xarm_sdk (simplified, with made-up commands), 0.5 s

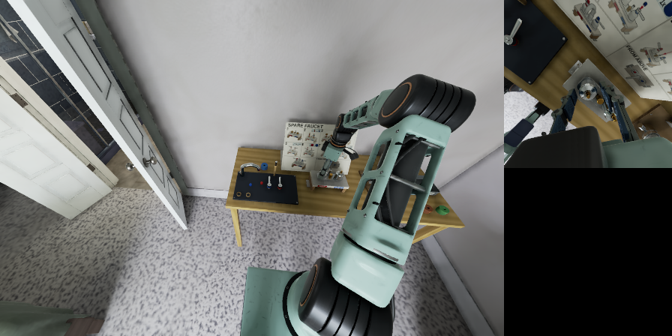R 582 -161 99, 1 0 -100, 87 -50 1, 56. Base. Camera -1 143 739, 66 7 -75, 10 -99 0
arm.set_servo_cartesian([582.1, -160.7, 99.3, 179.6, 0.0, 60.2])
arm.set_gripper_position(342)
base.move(0.0, 0.0, 0.0)

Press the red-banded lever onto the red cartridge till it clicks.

arm.set_servo_cartesian([566.1, -101.3, 144.7, 180.6, 0.7, 42.8])
arm.set_gripper_position(231)
